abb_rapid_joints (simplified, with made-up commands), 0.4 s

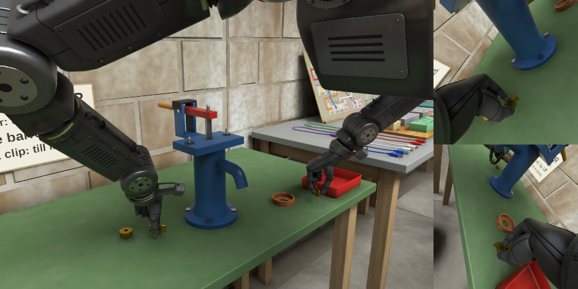R joints 43 66 -96 107 29 -17 29, 371 -233 36, 0 -1 -100, 69 72 0, 3, tips 13 29 104, 13 51 105, 6 38 52, -8 36 47, -19 35 42. L joints 60 56 -112 99 10 -23 71, 443 220 35, 0 0 -100, -87 49 0, 3, tips 13 -28 104, 13 -49 105, 5 -38 53, -9 -36 47, -18 -35 42. Torso joints 801. Base. Camera -193 462 414, 81 -52 -27, -55 -84 -2
T_ROB_R: MoveAbsJ [43.3,65.9,-96.4,106.8,28.5,-16.6,29.1], v10, fine, tool0;
T_ROB_R: g_MoveTo 3.4;
T_ROB_R: Set_thumb [13.2,28.9,103.8];
T_ROB_R: Set_index [13.0,51.5,104.9];
T_ROB_R: Set_middle [5.7,38.2,52.2];
T_ROB_R: Set_ring [-8.3,35.8,47.1];
T_ROB_R: Set_little [-18.5,35.2,42.3];
T_ROB_L: MoveAbsJ [59.9,55.6,-111.9,99.4,10.0,-23.4,70.5], v10, fine, tool0;
T_ROB_L: g_MoveTo 2.8;
T_ROB_L: Set_thumb [12.8,-28.1,104.1];
T_ROB_L: Set_index [13.3,-49.0,105.0];
T_ROB_L: Set_middle [5.2,-37.9,53.1];
T_ROB_L: Set_ring [-8.7,-35.7,46.8];
T_ROB_L: Set_little [-18.2,-35.0,42.4];
Set_torso [800.9];
Set_base [0.0,0.0,0.0];

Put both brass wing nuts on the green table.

T_ROB_R: MoveAbsJ [39.2,63.1,-94.2,102.1,25.5,-14.0,30.3], v60, fine, tool0;
T_ROB_R: g_MoveTo 0.0;
T_ROB_R: Set_thumb [14.8,42.5,99.2];
T_ROB_R: Set_index [14.9,38.6,100.9];
T_ROB_R: Set_middle [5.6,37.7,52.9];
T_ROB_R: Set_ring [-8.4,35.5,47.4];
T_ROB_R: Set_little [-18.3,35.3,42.2];
T_ROB_L: MoveAbsJ [55.5,53.4,-109.4,94.9,6.9,-21.7,72.0], v60, fine, tool0;
T_ROB_L: g_MoveTo 0.5;
T_ROB_L: Set_thumb [13.8,-41.2,99.9];
T_ROB_L: Set_index [15.4,-36.3,100.0];
T_ROB_L: Set_middle [5.1,-37.9,53.1];
T_ROB_L: Set_ring [-8.4,-35.5,47.0];
T_ROB_L: Set_little [-17.8,-34.5,42.8];
Set_base [0.1,-0.2,0.0];
